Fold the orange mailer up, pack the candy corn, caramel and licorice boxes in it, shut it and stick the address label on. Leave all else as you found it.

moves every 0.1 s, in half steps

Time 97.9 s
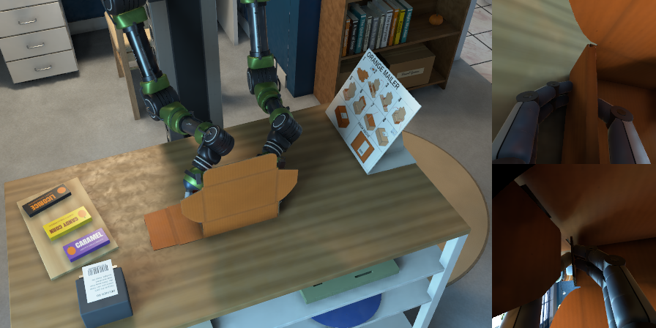C544 R465803504511569429599500515000t500492644i512506646m488506645e424780614 L517806523506570429409474467004t500510642i512491643m488487643e510783651

L501496501504500483500
L497498500512500462500t500478487i500514494m500516494
L496500498514500458500
L497500500510500469500
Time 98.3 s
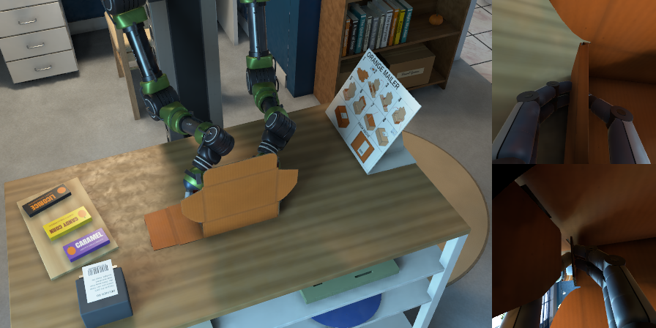C544 R465803504511569429599500515000t500492644i512506646m488506645e424780614 L517806523519572433406494466003t500510642i512490644m488489643e509783650

hold
hold
hold
hold
L500500500501496489500t500480489i500515493m500511495
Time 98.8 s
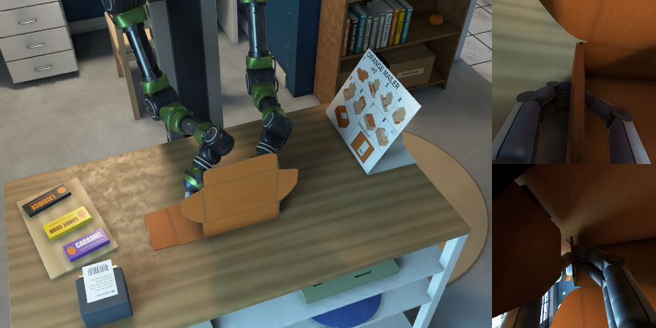C544 R465803504511569429599500515000t500492644i512506646m488506645e424780614 L517806523521572434406498467003t500510642i512490644m488489644e509783649

L499502499500496479500t500486493i500510496m500507498
L497506500497498473500t500491497i500505498m500502500
L497512500493498471500t500493498i500503499m500499501
L497520500489496475500m500498501
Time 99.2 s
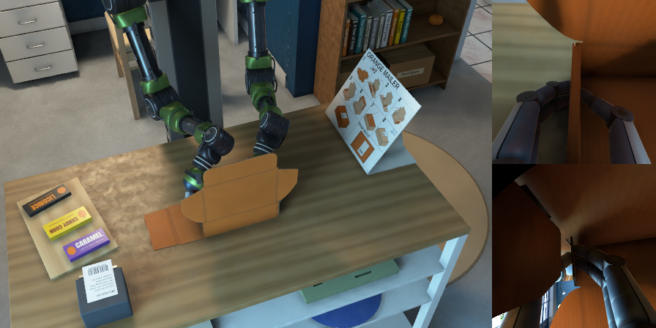C544 R465803504511569429599500515000t500492644i512506646m488506645e424780614 L517806523528570434405508469006t500512644i512489645m488490644e508783649

L496526501487496479500t500493497i500502499m500497501
L496532501487496482500t500494497m500500499
L496536501t500494498i500501500
L496538504487494485500t500495498m500500499
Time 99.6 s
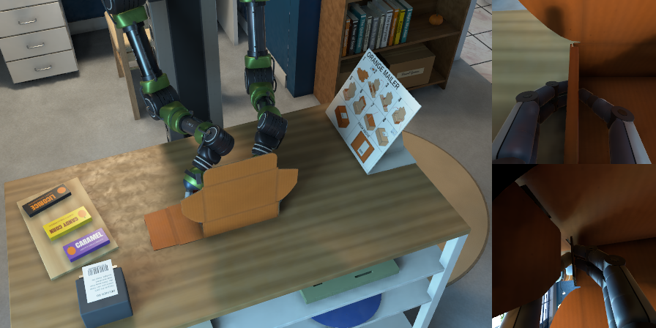C544 R465803504511569429599500515000t500492644i512506646m488506645e424780614 L517806522530568433405512470007t500513644i512489645m488489644e507783649

Lm500499501
L496538501
Ri500476484 Lm500500501
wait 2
L497524503492498494500t500488495i500507497m500506498
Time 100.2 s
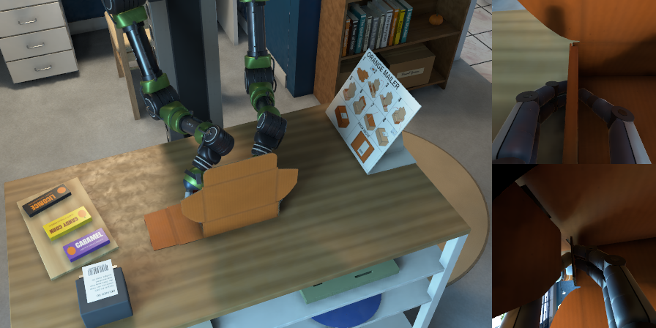C544 R465804504511569429599500515000t500492644i512506645m488506645e424780613 L517806522530568434406512469007t500513644i512489645m488488645e507782649

Rt500518491i500481489m500484492 L499514501499500499500t500479489i500515493m500513494
Rt500506498i500493497m500494498 L499510501t500474485i500519491m500516492
Rt500499500i500501500m500501500 L500510503495498497500t500475486
Rt500498500i500502500m500502500 L500508503
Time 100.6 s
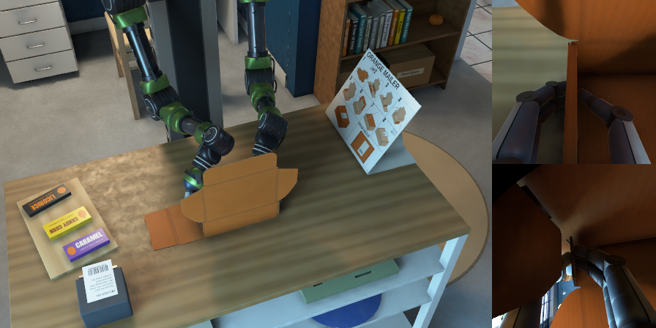C544 R465804504510569429599500515000t500491645i512507646m488507646e424780614 L517807522529570435405511471003t500511643i512489645m488491644e508782648

Rt500497500i500503500m500503500
Rt500496500i500504500m500504500
Rt500491500i500509500m500509500
Rt500493501m500508501
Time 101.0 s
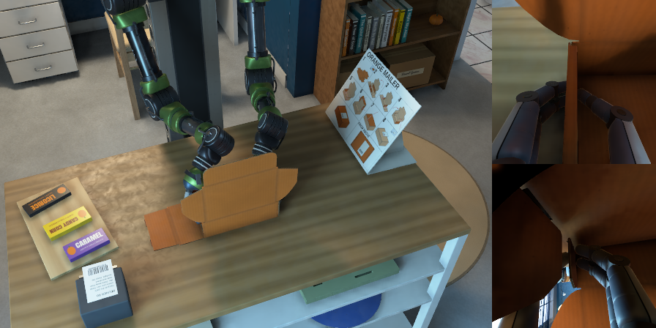C544 R465804505510570430599501515009t500485645i512512646m488512645e424780614 L517807522529570435405511471003t500511643i512489645m488491644e508782648

Ri500506501m500506501
Rm500503501
Rt500499500
Ri500501500m500501500
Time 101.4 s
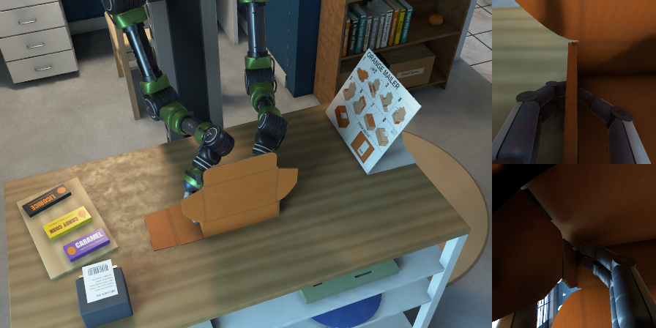C544 R465804504510570430599501515020t500481645i512518647m488518647e424780613 L517807523529570435405511470003t500511643i512489645m488491644e508782648

hold
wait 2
R500468500t500498500i500502500m500502500
R500434500t500496500i500504500m500504500
R500400500m500504500
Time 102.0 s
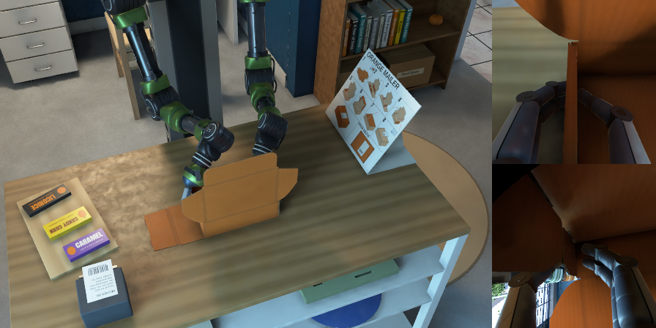C544 R465798504510570429599500515025t500478645i512521647m488521646e425780613 L517807523529570435405512470003t500511643i512489645m488491644e508782648

R494396502503498500500t500496500i500504500m500504500
R474422501526490496500i500503500m500503500
R448460501552480489500t500496500i500504500m500504500
R415496498575468479500
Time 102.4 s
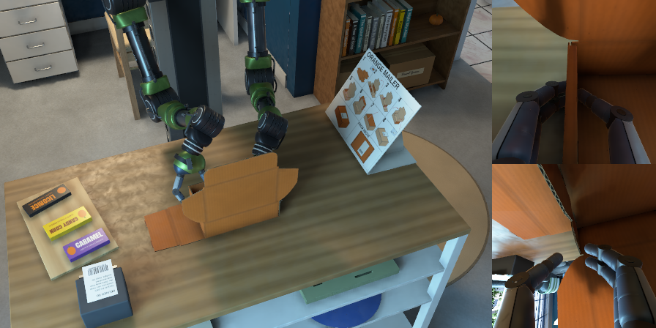C544 R460787505517581444598494521034t500474645i512525647m488525647e426777607 L517807523529570435405512470003t500511643i512489645m488491644e508782648

R389518492584456468500t500496500i500504500m500504500
R368530486579448454500t500496500i500504500m500504500
R357538483569442442500t500496500i500504500m500504500
R357542483551438428500t500496500i500504500m500504500
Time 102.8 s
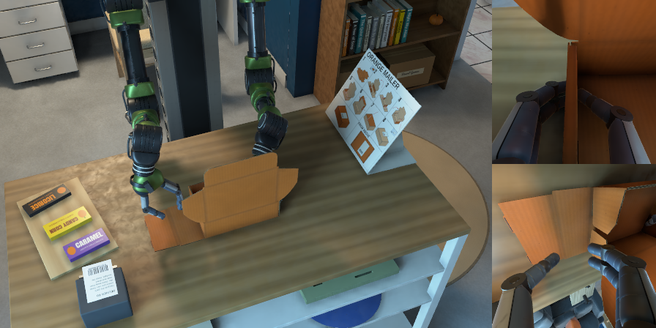C544 R439793503550587493582456538043t500469645i512529647m488529647e413772593 L517807523529570435405512470003t500510643i512489645m488491644e508782648

R367540482535440419500t500496500i500504500m500504500
R395532486515448417500t500489500i500511500m500511500
R427520490499460426500
R462510496493476450500
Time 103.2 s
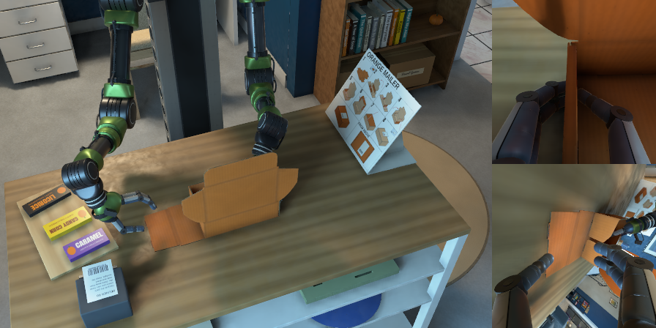C544 R423797501580556521540424551063t500459645i512539647m488539647e395766584 L517807523529570435405512470003t500510643i512489645m488491644e508782648

R484502500495490473500
hold
hold
hold
Lt500477487i500520491
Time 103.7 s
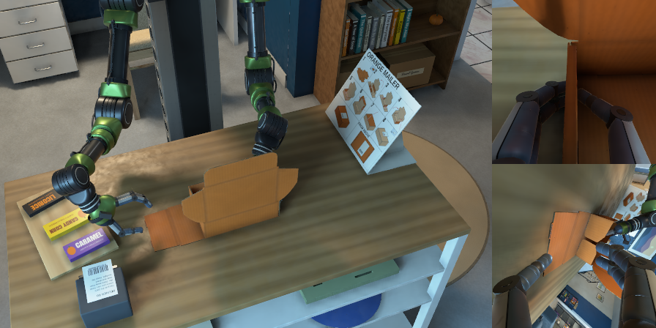C544 R421797501584550522533422553065t500458645i512540647m488540647e391766584 L517807523529570435405512470003t500510643i512489645m488491644e508782648

hold
hold
R504500502
hold
R504500502
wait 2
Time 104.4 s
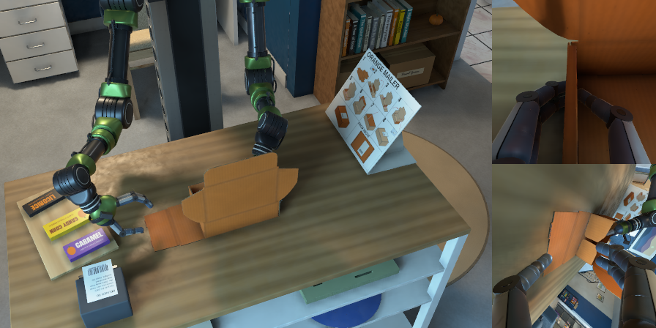C544 R422798501584550522533422553065t500458645i512540647m488540647e392766584 L517807523529570435405512470003t500510643i512489645m488491644e508782648

hold
R510510499500498500500
R517520498500496500500
R524522500
R522514504
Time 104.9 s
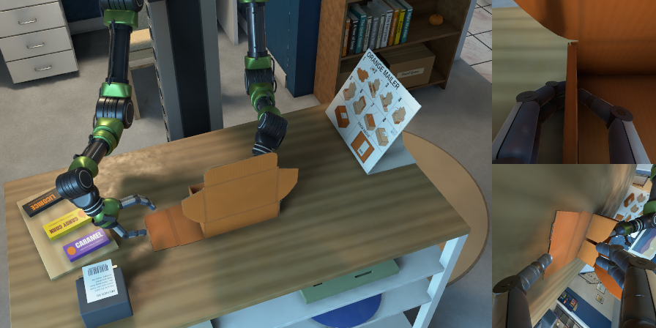C544 R424800501584550523532422553065t500458645i512540647m488540647e393765583 L517807523529570435405512470003t500510643i512489645m488491644e508782648

R521506508
R518502508
R515502508
R515502508500498500500
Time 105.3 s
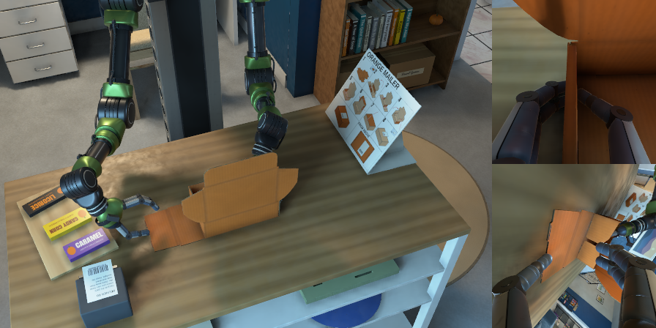C544 R426801501583551522533422554065t500458645i512540647m488540647e394766584 L517807523529570435405512470003t500510643i512489645m488491644e508782648

R514498507
R514494507t500500501
R512486505
R511480506
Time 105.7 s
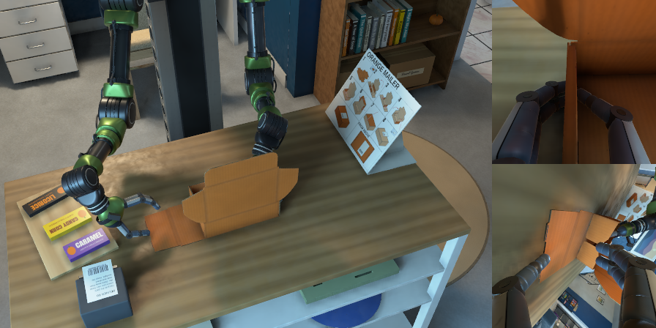C544 R427800502583551522533423554070t500454646i512540647m488540647e394767584 L517807523529570435405512470003t500510643i512488645m488491644e508782648

R514474507t500505500 Li500521490
R515470508t500507500
R519468510t500508500
R523466511t500510500
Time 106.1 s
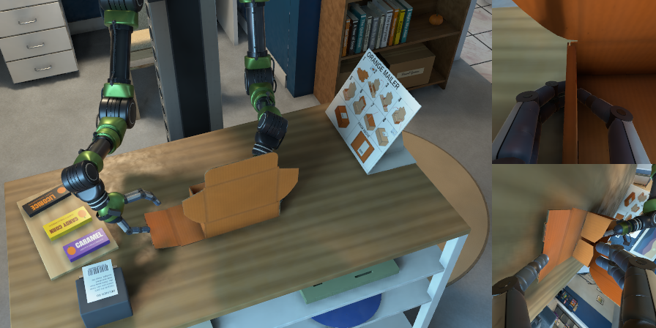C544 R427795502583552522534423554071t500453645i512540647m488540647e395766584 L517807523529570435405512470003t500510643i512488645m488491644e508782648

R529468512t500510500
R535468515t500511500
R539472517t500511501
R541478520t500510501
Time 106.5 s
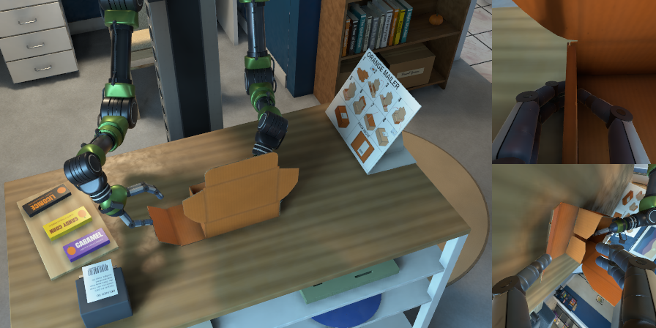C544 R431789503582552522534424555065t500459645i512540647m488540647e396767584 L517807523529570435405512470003t500510643i512488645m488491644e508782648

R543484521
R540488521
R528490513t500499500
R515494508t500498500
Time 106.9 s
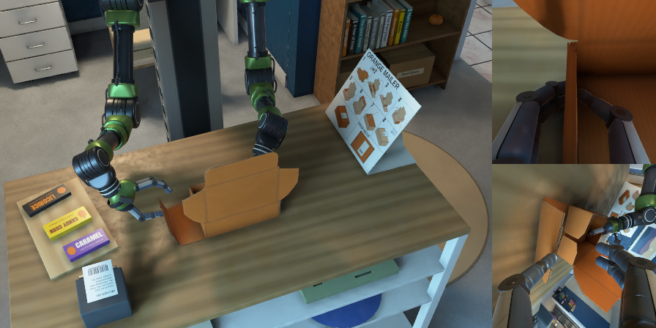C544 R437786506583551523533423554058t500465646i512540647m488540647e398768585 L517807523529570435405512470003t500510643i512489645m488491644e508782648

Rt500496500
Rt500496500
Rt500495500
Rt500495500
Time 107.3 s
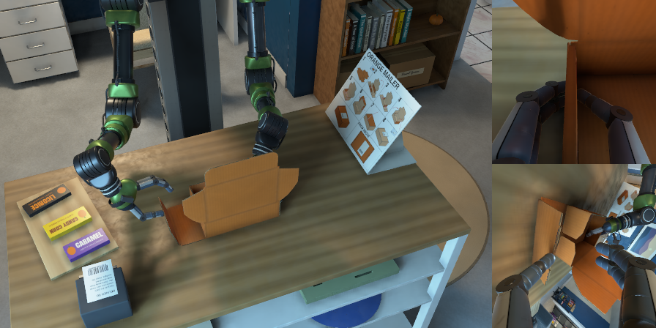C544 R437786506583551523532422554061t500462645i512540647m488540647e398768585 L517807523529570435405512470003t500510643i512488645m488491644e508782648

Rt500495500
Rt500495500
Rt500495500
Rt500495501
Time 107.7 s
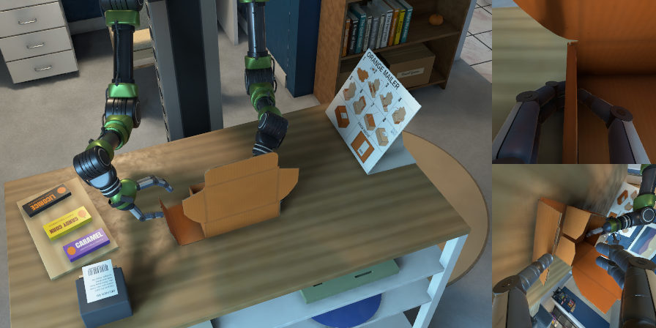C544 R437786506583550523532422554066t500458645i512540647m488540647e398768585 L517807523529570435405512470003t500510643i512488645m488491644e508782648

R488504495
R464512486
R437512483t500501500
R420508488t500502500
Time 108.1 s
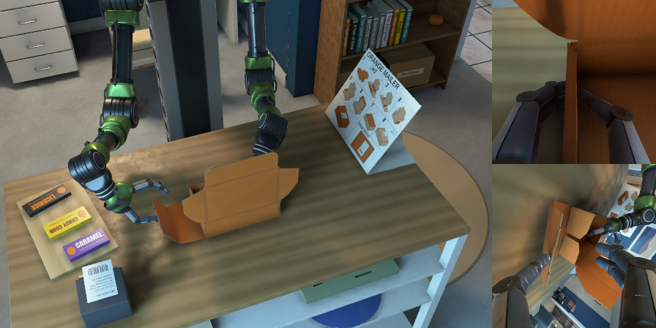C544 R432787504583550524532422554069t500454646i512540647m488540647e396766584 L517807523529570435405512470003t500510643i512489645m488491644e508782648

R420508491t500503500
R430510490
R452514481510516496500
R475516474525540492500
